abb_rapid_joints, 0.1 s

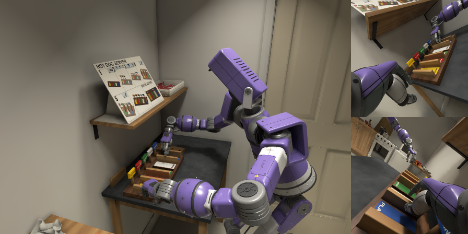R joints 38 53 1 75 105 -84 -80, 456 -377 75, 11 28 -95, 38 87 30, 5, tips 19 45 122, 21 90 125, 5 40 64, -10 38 58. L joints 101 53 -94 96 116 -24 -43, 552 100 127, 16 -30 -94, -46 82 -35, 28, tips 14 -25 125, 21 -68 125, 4 -68 125, -13 -69 122. Torso joints 425. Base. Camera 523 907 792, -9 -94 -34, -99 11 -2
T_ROB_R: MoveAbsJ [38.0,53.1,1.5,75.2,104.9,-83.6,-80.4], vmax, fine, tool0;
T_ROB_R: g_MoveTo 5.1;
T_ROB_R: Set_thumb [19.2,45.0,122.4];
T_ROB_R: Set_index [21.0,89.6,124.9];
T_ROB_R: Set_middle [5.1,40.5,64.1];
T_ROB_R: Set_ring [-9.6,38.0,58.3];
T_ROB_L: MoveAbsJ [101.4,53.5,-93.6,96.2,115.9,-23.8,-43.3], vmax, fine, tool0;
T_ROB_L: g_MoveTo 28.2;
T_ROB_L: Set_thumb [14.4,-24.9,124.9];
T_ROB_L: Set_index [20.8,-68.1,125.5];
T_ROB_L: Set_middle [3.8,-68.2,125.4];
T_ROB_L: Set_ring [-12.7,-68.9,122.0];
Set_torso [424.7];
Set_base [0.0,0.0,0.0];

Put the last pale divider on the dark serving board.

T_ROB_R: MoveAbsJ [37.2,54.8,3.7,78.9,106.1,-83.6,-76.3], vmax, fine, tool0;
T_ROB_R: g_MoveTo 5.2;
T_ROB_R: Set_thumb [19.5,45.4,122.1];
T_ROB_R: Set_index [21.0,89.7,124.9];
T_ROB_R: Set_middle [5.1,40.4,64.1];
T_ROB_R: Set_ring [-9.6,38.0,58.2];
T_ROB_L: Set_thumb [14.4,-25.0,124.9];
T_ROB_L: Set_index [20.7,-68.2,125.5];
T_ROB_L: Set_middle [3.8,-68.3,125.4];
Set_base [0.0,-0.1,0.0];
